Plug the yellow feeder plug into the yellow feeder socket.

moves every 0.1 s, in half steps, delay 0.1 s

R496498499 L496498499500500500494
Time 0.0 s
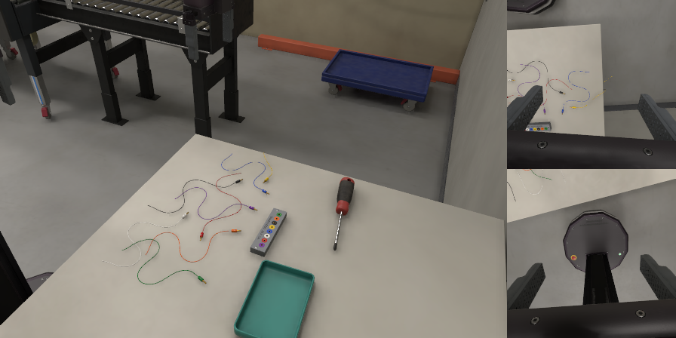C539 R396580381499600500445500416110e341474337 L475591473500600500555500584110e413501510

L502502500500506498500
L510508500501512494488
R498500500 L523520498502522490500
L535532496503534484489
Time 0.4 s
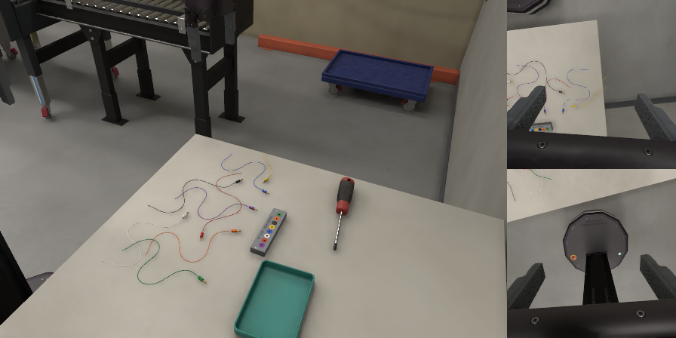C539 R396580381499600500445500416110e341474337 L478593472504600501563497578098e415501510

L549550491502542478500
L558572482500548469493
L560586473493538464500
L554590463483520460494e511566527
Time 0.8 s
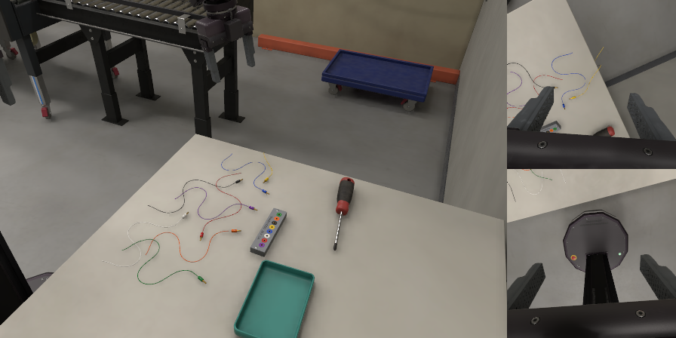C539 R396580381499600500445500416110e341474337 L491609469524597495582483555085e419509512

L544584459473498460500e502572531
L534570458464476463494e499572528
L523554462459460470500e501560518
L516540468457454478494e504550509
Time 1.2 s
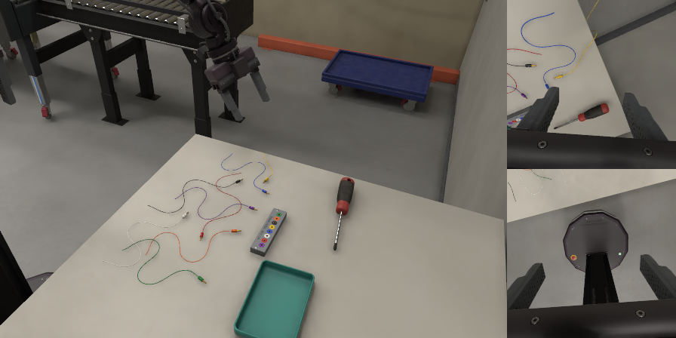C539 R396580381499600500445500416110e341474337 L500625460550584479567477571073e419523517

L513528476458450484500
L509522483459448488494
L507516487459448490500
L504514491458448494494
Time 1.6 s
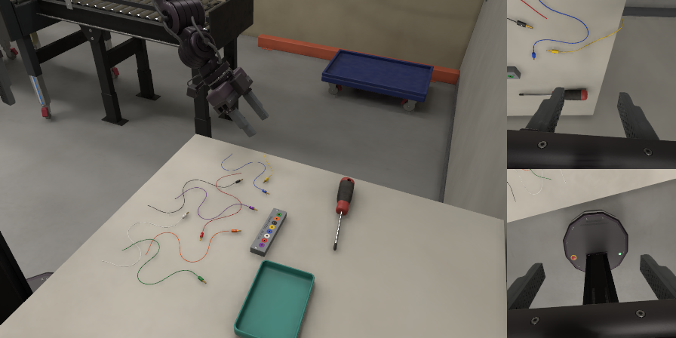C539 R396580381499600500445500416110e341474337 L503631456567571478532499595061e420533519

L505510493460448497500
L505510493460448498494
L503508493460448498500
L501508494461450501494
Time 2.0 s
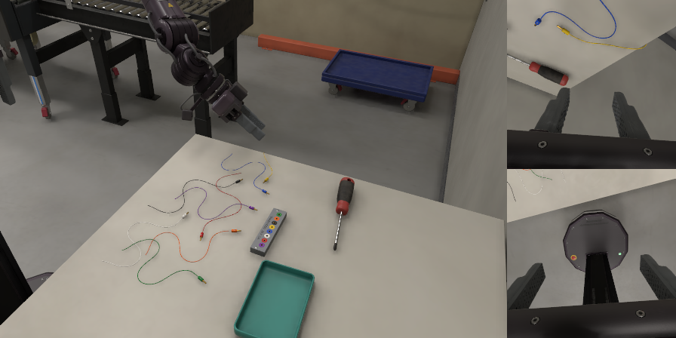C539 R396580381499600500445500416110e341474337 L504634455575565486493529595049e420542519

L501508492461450503500
L501508492461448503493
L501510492462448505500
L502510490462448505494
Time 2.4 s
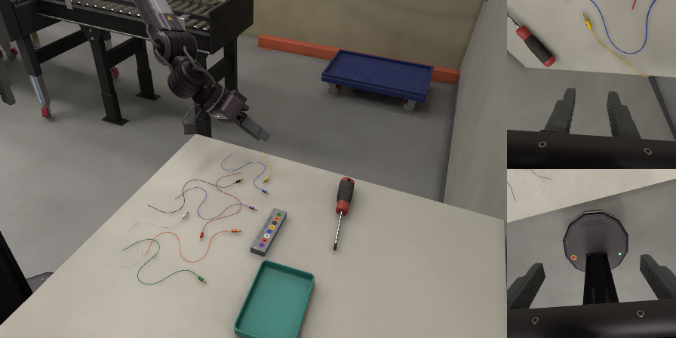C539 R396580381499600500445500416110e341474337 L505637453577564497457554572036e420552518

L503508486462448507500e493572482
L501510484464448509494e480594478
L501512484465446512500e464626463
L502512480464446516494e455646439
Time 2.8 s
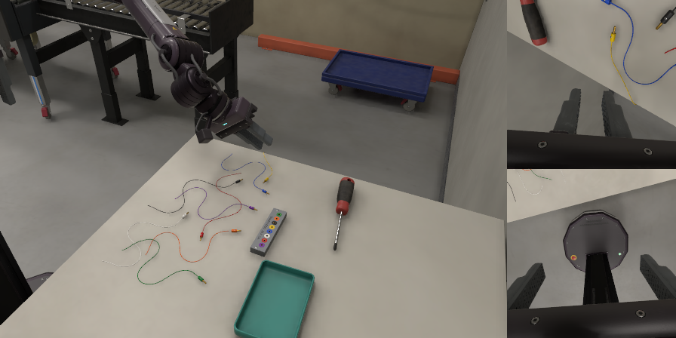C539 R396580381499600500445500416110e341474337 L507639450571570508431566531024e415573512

L504514480468450520500e459644405
L506514477472452527500e473626373
L507518473477462536500e491602342
L508522471481478545500e510568327
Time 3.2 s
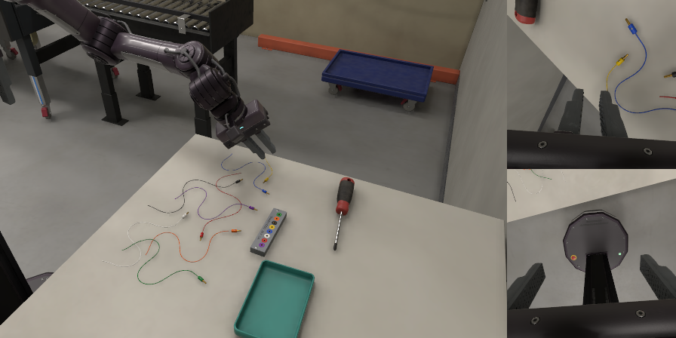C539 R396580381499600500445500416110e341474337 L508643445549586513414551490018e409601486

L503524474486496550500e530528339
L496524479488518551500
L492518486487538546500
L491512492485550538500
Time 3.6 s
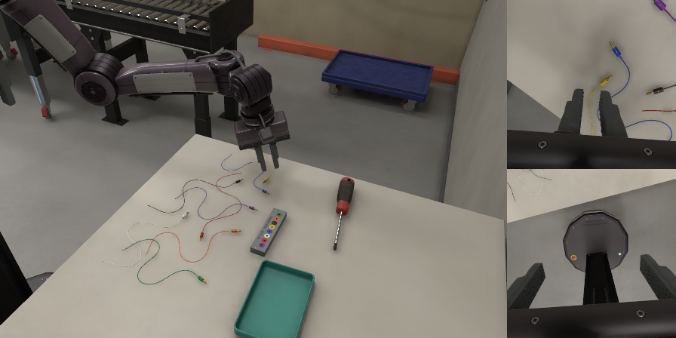C539 R396580381499600500445500416110e341474337 L508649441513599501401513497018e418602457

L489508494482554529500
L489504492482554521500
L491500492481550515500e551452508
L491498494482542509500e544458516
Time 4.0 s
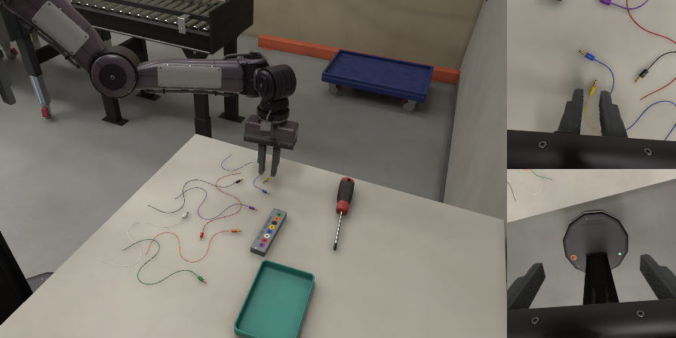C539 R396580381499600500445500416110e341474337 L507651439492599485407498537018e429592453

L493498495485532505500
L493496497489522502500
R496498499 L494494499494514501500
hold
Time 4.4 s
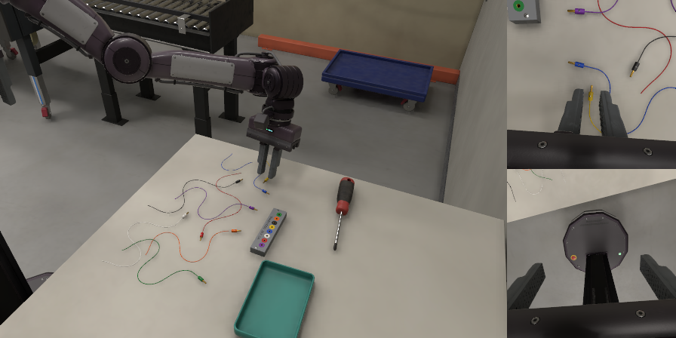C539 R396580381499600500445500416110e341474337 L506651438486597479416500555018e433588455

hold
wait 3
L494496499
L492494500
hold
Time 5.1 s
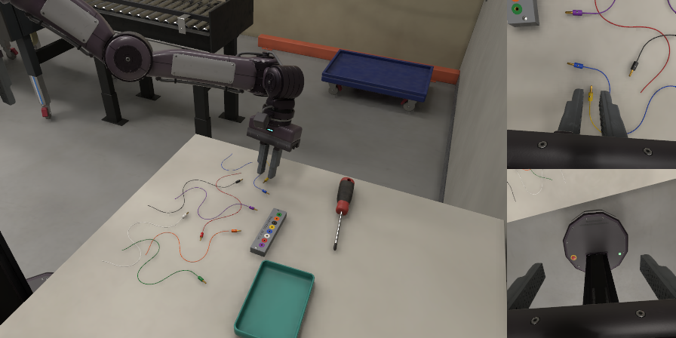C539 R396580381499600500445500416110e341474337 L506651438486597479416500555018e433588455

hold
hold
L496500499
L496504499
L496506499
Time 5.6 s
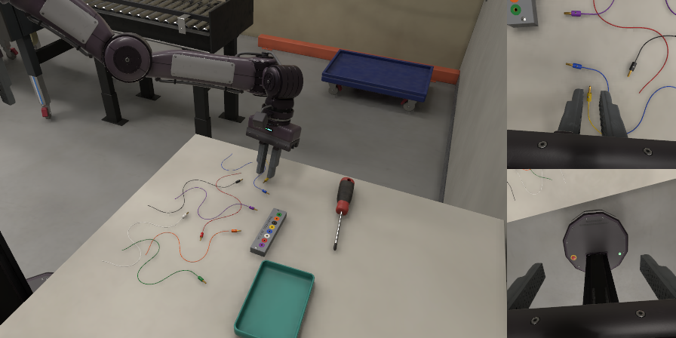C539 R396580381499600500445500416110e341474337 L506652438486597479416500555018e433588455

L496506499
L496506499
L496506499
L496506499500498500500
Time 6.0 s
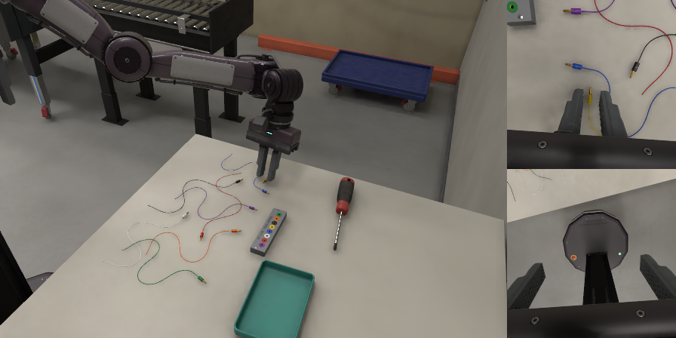C539 R396580381499600500445500416110e341474337 L506654438486597479416500555018e433588456

L496506499
L496506501
L496506501
L496506499
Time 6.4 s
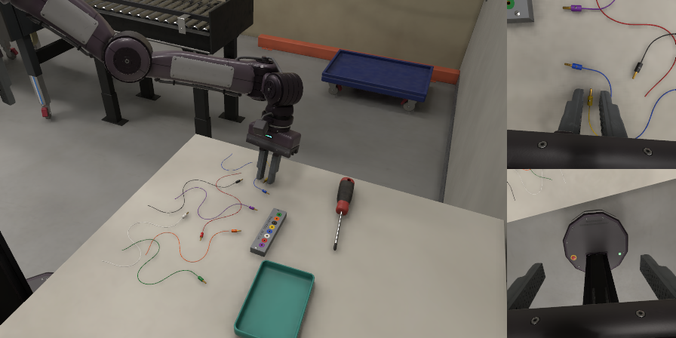C539 R396580381499600500445500416110e341474337 L506655438486597478416500554018e433588457

hold
hold
L494502499
L494498499500500500482
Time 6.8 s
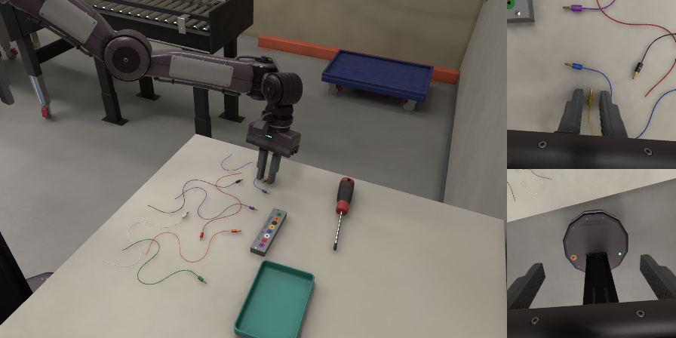C539 R396580381499600500445500416110e341474337 L506655438486597478416500554018e433588457

L494496499
hold
hold
hold
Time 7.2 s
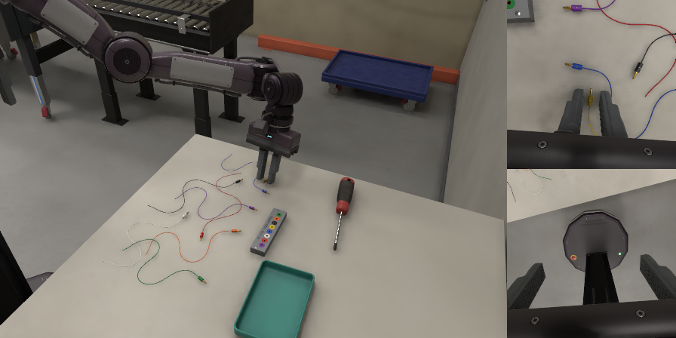C539 R396580381499600500445500416110e341474337 L506655438486597478416500554010e433589457

L496496499
hold
L496490499500496500500
L496484497500488500500
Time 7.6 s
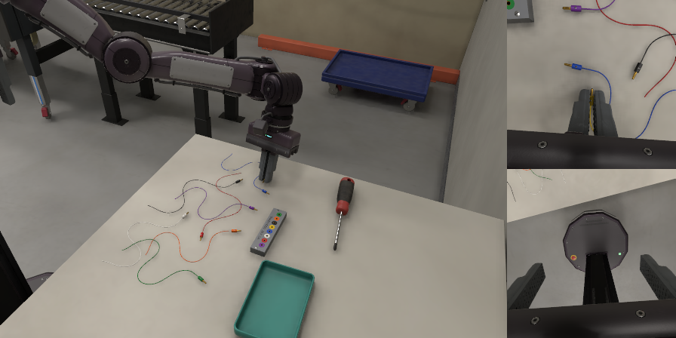C539 R396580381499600500445500416110e341474337 L506655438486597478416500554005e432589456

L495482495500480500500
L495484493500472500500
L499490494500464500500
L501494494500456500500
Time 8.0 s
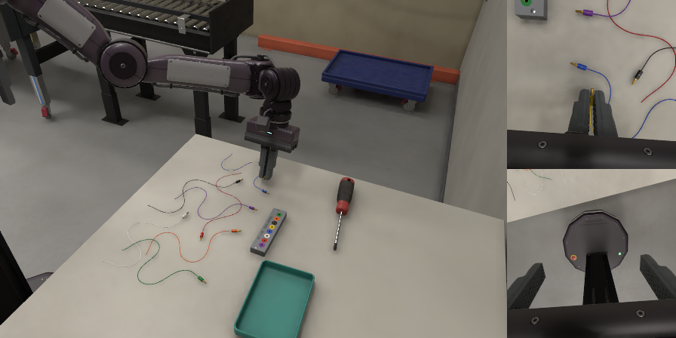C539 R396580381499600500445500416110e341474337 L506652437490597476407500537005e429592453

L503496494500450498500
L507498493500450498500
L507498493500450500500
L507498495500448500500
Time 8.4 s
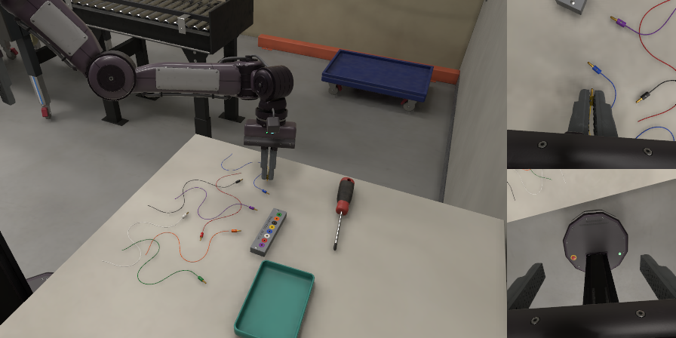C539 R396580381499600500445500416110e341474337 L508652436500597474400500500005e423597450

L509498496500450498500e481514505
L507498495500454498500
L505502497500460500500
L503508496500470500500
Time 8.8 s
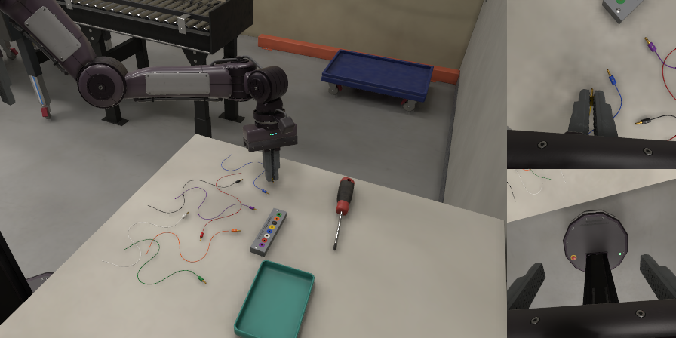C539 R396580381499600500445500416110e341474337 L510652435509597476407500463005e418600450

L502510498500478498500e487510502
L500510498500484498513e488508500
hold
hold
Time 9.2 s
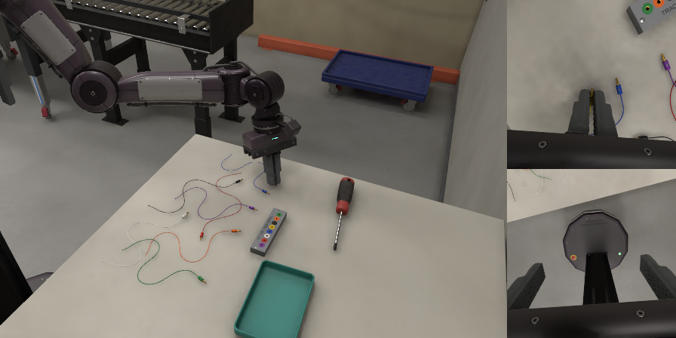C539 R396580381499600500445500416110e341474337 L511655435513597478414500449005e416602450

hold
hold
hold
hold
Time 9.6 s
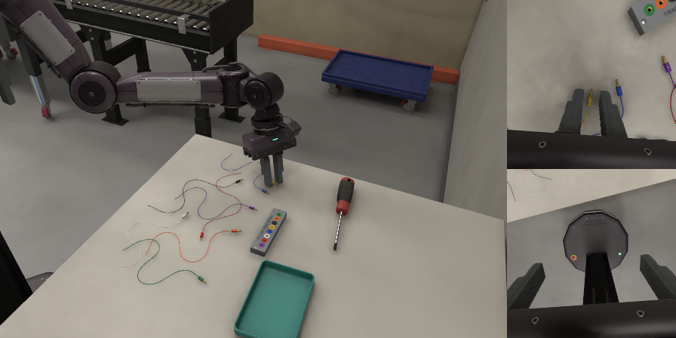C539 R396580381499600500445500416110e341474337 L511655435513597478414500449018e416602450

hold
hold
hold
L498498500
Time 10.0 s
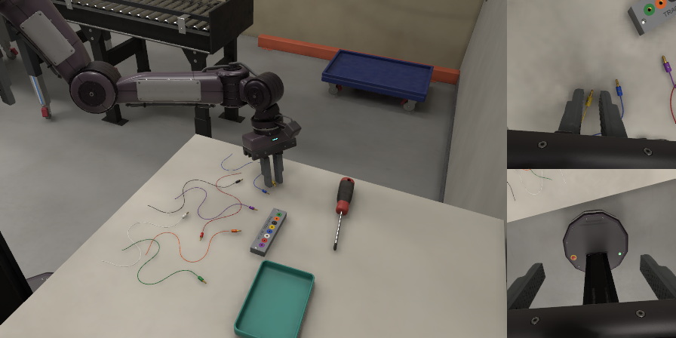C539 R396580381499600500445500416110e341474337 L511655435513597478414500449018e416602450

hold
hold
hold
hold
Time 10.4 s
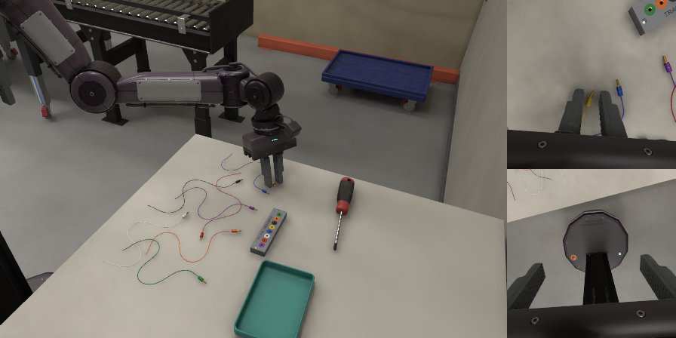C539 R396580381499600500445500416110e341474337 L511655435513597478414500449018e416602450

hold
L496498499
hold
hold
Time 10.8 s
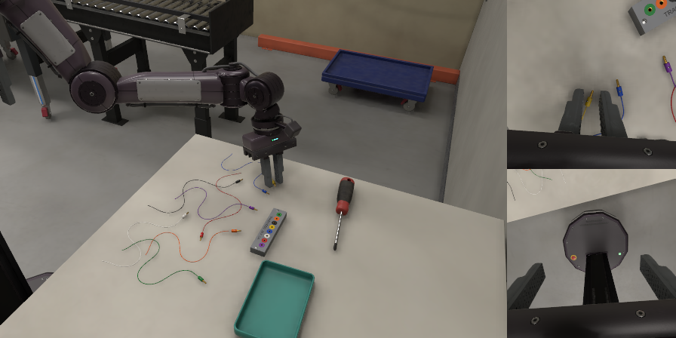C539 R396580381499600500445500416110e341474337 L511655435513597478414500449018e416602450

hold
hold
hold
hold
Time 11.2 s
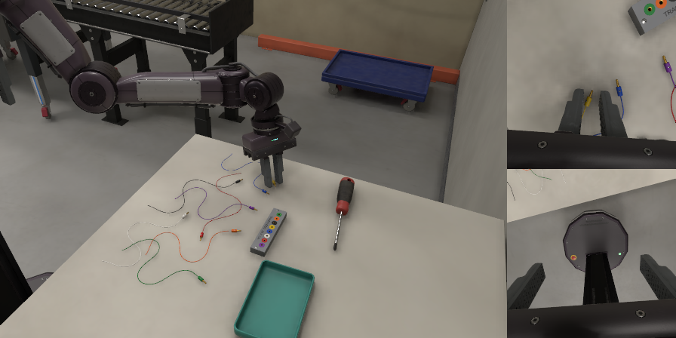C539 R396580381499600500445500416110e341474337 L511655435513597478414500449018e416602450

hold
hold
hold
hold
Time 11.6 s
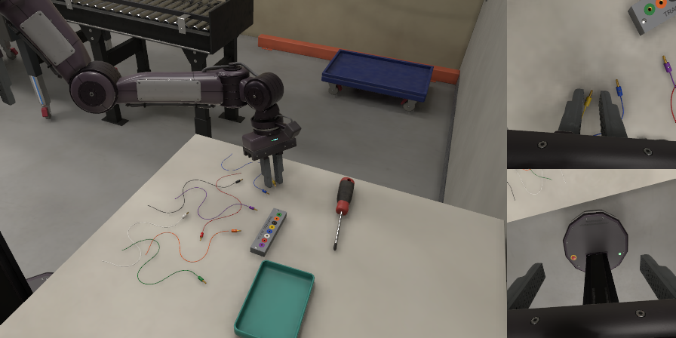C539 R396580381499600500445500416110e341474337 L511655435513597478414500449018e416602450

hold
hold
hold
hold
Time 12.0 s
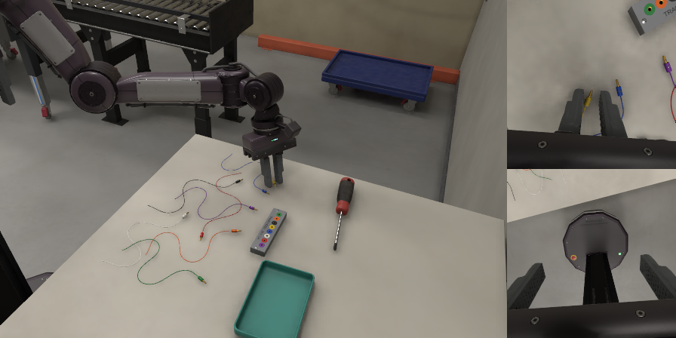C539 R396580381499600500445500416110e341474337 L511655435513597478414500449018e416602450

hold
hold
hold
hold
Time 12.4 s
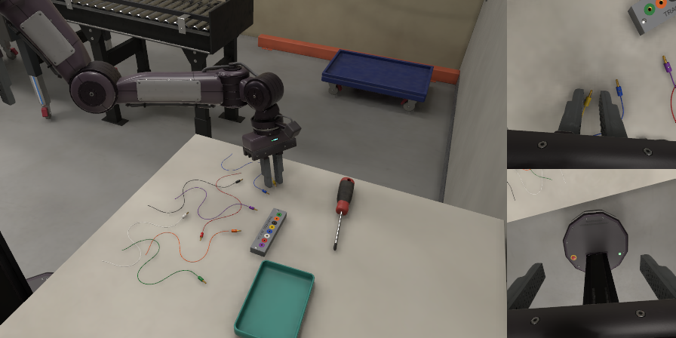C539 R396580381499600500445500416110e341474337 L511655435513597478414500449018e416602450

hold
hold
L498496500494500497500
L498492500487502495500
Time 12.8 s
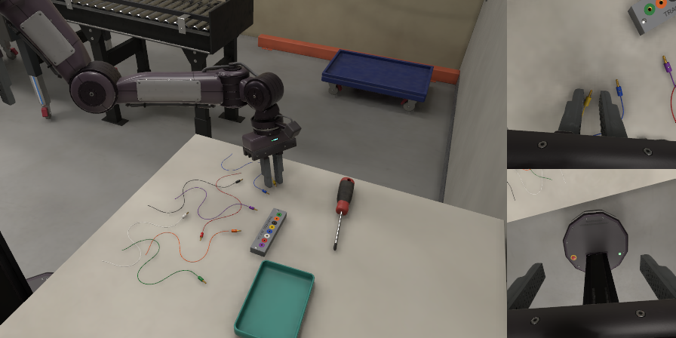C539 R396580381499600500445500416110e341474337 L511655435514596477414500449018e415602450

L496488499479506492500
L496486501472508487500
L495488503465508483500
L497492504461510482500
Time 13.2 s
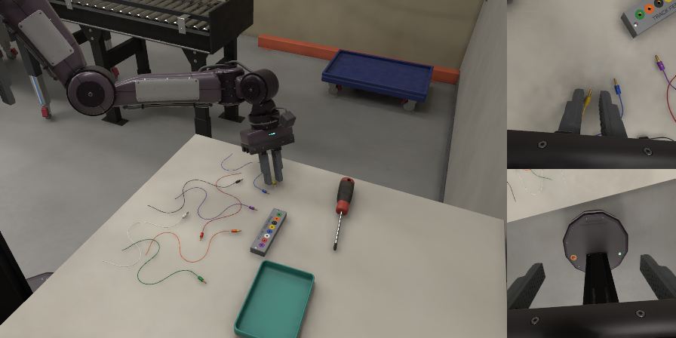C539 R396580381499600500445500416110e341474337 L511653435520589459412498453018e415602443

L498496502459512480500
L496496501457510480500
L495496503459510482500
L496496501461510482500
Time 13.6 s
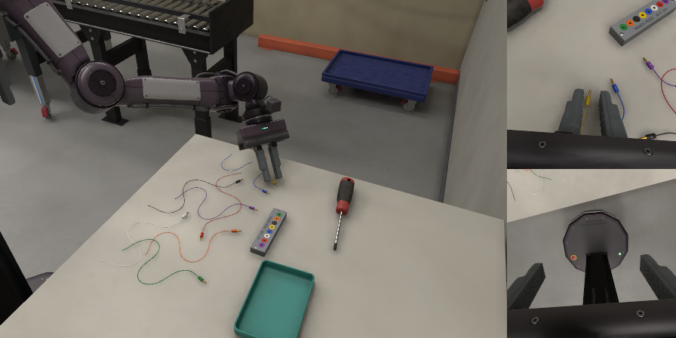C539 R396580381499600500445500416110e341474337 L511653436527568432408498461018e423596442

L496494501466508485500e528488554
L496494501474506489500
L495496503481504490500
L496496501487504493500
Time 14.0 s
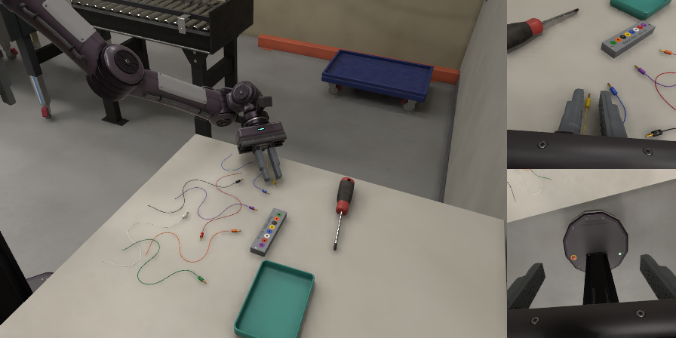C539 R396580381499600500445500416110e341474337 L511652436529546416406499467018e427594453

hold
hold
hold
L496496499
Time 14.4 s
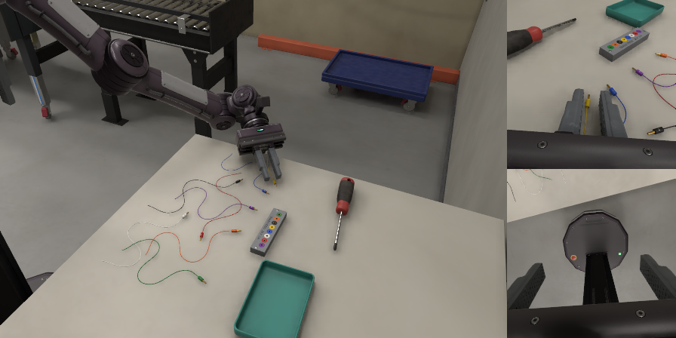C539 R396580381499600500445500416110e341474337 L511652436528542414405500469018e428594455

hold
hold
hold
L500500500500506498500
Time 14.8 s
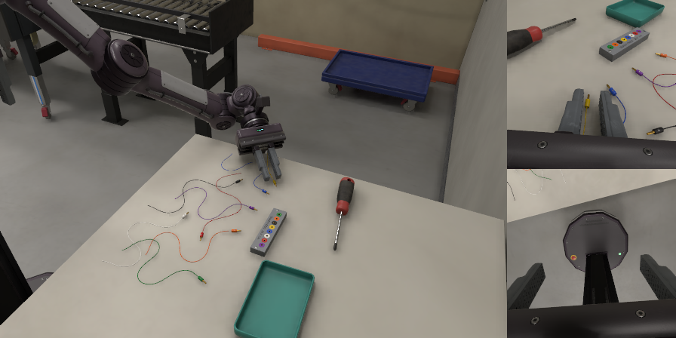C539 R396580381499600500445500416110e341474337 L511652436528542414405500469018e428594455

L500504500500512500500
L498506502500510500500
L496506501
L496502501500502500500
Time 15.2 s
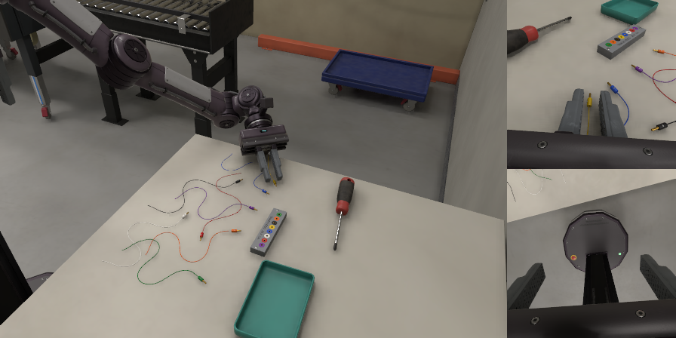C539 R396580381499600500445500416110e341474337 L511654436523542412403500475018e429593461

L496498499
hold
hold
hold
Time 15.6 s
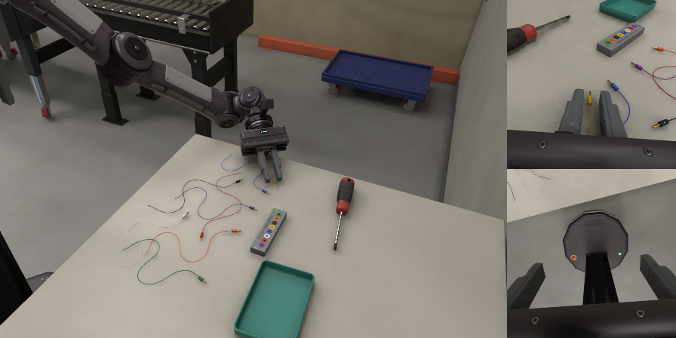C539 R396580381499600500445500416110e341474337 L511654436522542412403500475018e429592462

hold
hold
hold
hold
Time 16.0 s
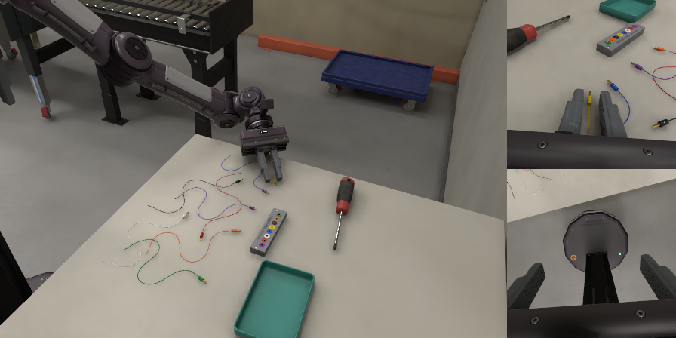C539 R396580381499600500445500416110e341474337 L511654436522542412403500475018e429592462

hold
hold
hold
hold
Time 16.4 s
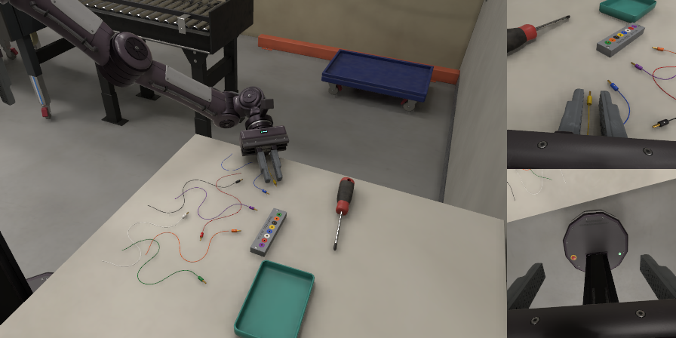C539 R396580381499600500445500416110e341474337 L511654436522542412403500475018e429592462

hold
hold
hold
hold
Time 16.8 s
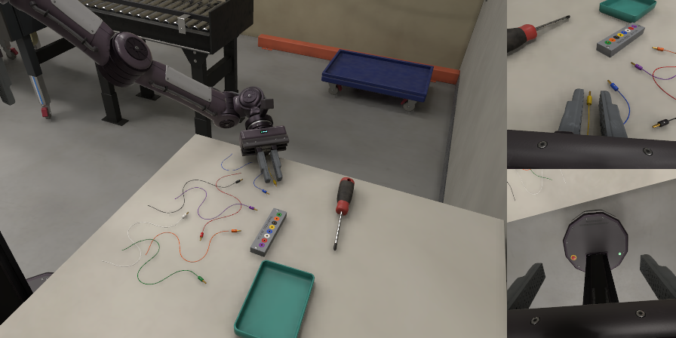C539 R396580381499600500445500416110e341474337 L511654436522542412403500475018e429592462

hold
hold
hold
hold
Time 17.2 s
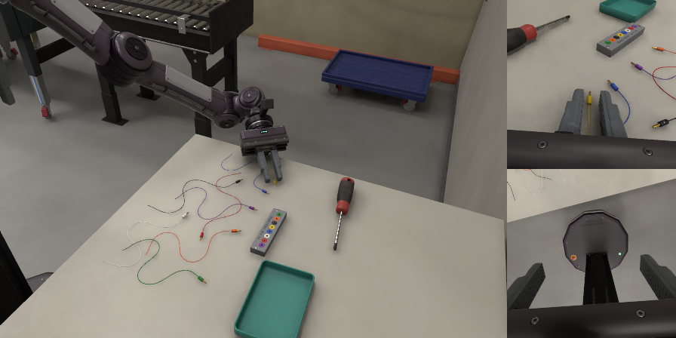C539 R396580381499600500445500416110e341474337 L511654436522542412403500475018e429592462

hold
hold
hold
L496496499500500500482
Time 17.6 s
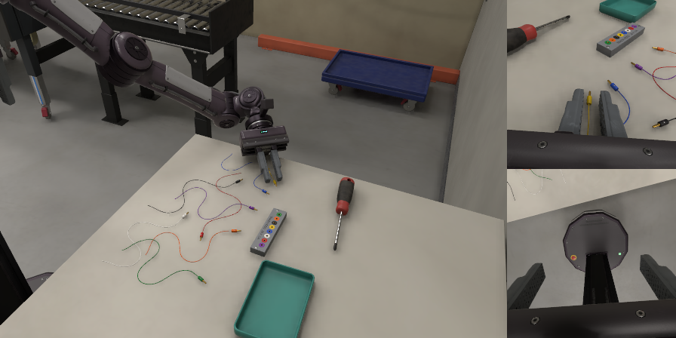C539 R396580381499600500445500416110e341474337 L511654436522542412403500475018e429592462

hold
hold
hold
hold
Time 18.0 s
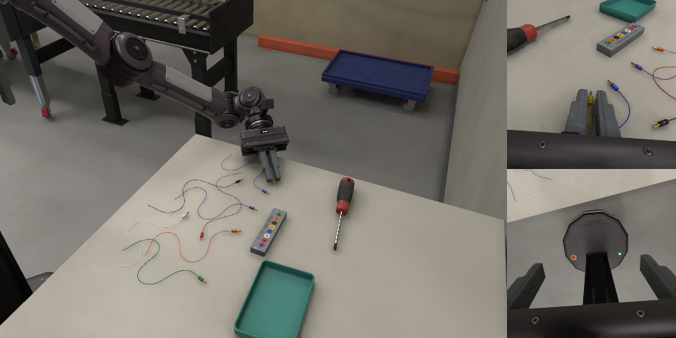C539 R396580381499600500445500416110e341474337 L511654436522542412403500475004e429592462

hold
hold
L496490497504500501500
L496482497508502501500
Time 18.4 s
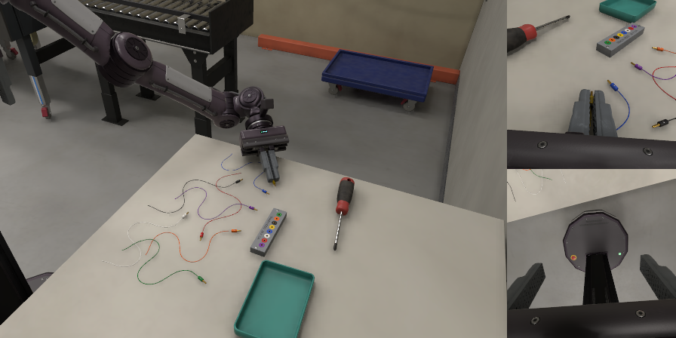C539 R396580381499600500445500416110e341474337 L511654436522542412403500475004e429592460

L497478493514508503500
L496476489522514504500
L497474483529516506500
L496474477536520505500
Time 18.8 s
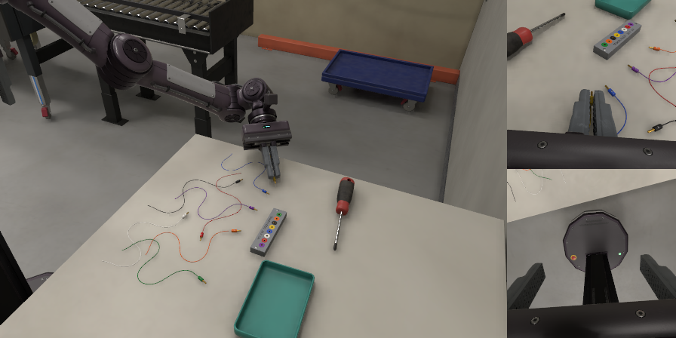C539 R396580381499600500445500416110e341474337 L511649435515555418402500482004e431591454

L496472469540522503500
L494474464542522504500
L494478458542522502500
L494482454543524498500
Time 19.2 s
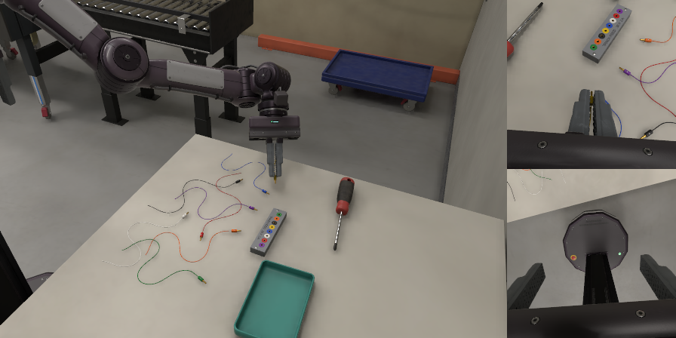C539 R396580381499600500445500416110e341474337 L511644428501578438400500499004e430589445

L492484454543524496500
L491488451542522496500
L491492449540522493500
L491494449540522491500
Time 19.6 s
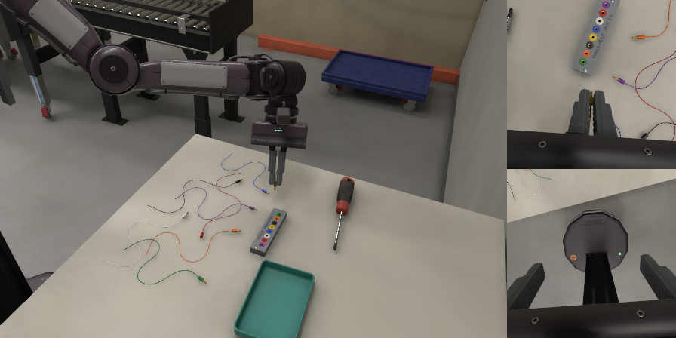C539 R396580381499600500445500416110e341474337 L510642417494594467401500517004e430589442

L491496451541524489500
L490498455541524487500
L492502458541522485500
L491506462540522483500
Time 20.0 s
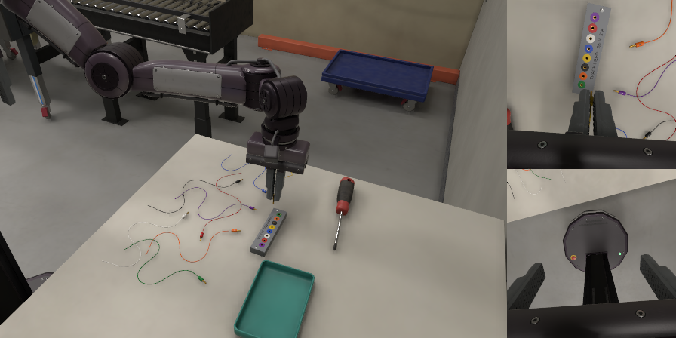C539 R396580381499600500445500416110e341474337 L509642406500600500406500534004e431587440

L490508468538522483500e513480494
L491508474534522482500e512480490
L493508482528518483500
L492508488523514486500
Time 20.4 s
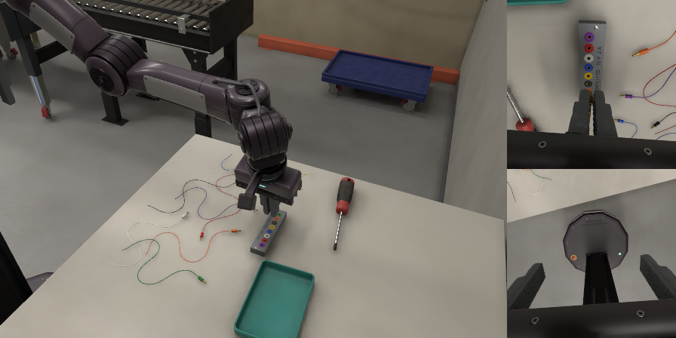C539 R396580381499600500445500416110e341474337 L508644399515595527413500549004e432585439

L494506491514510490500
L495506495507506495500
L496504499
L496500499502502498500
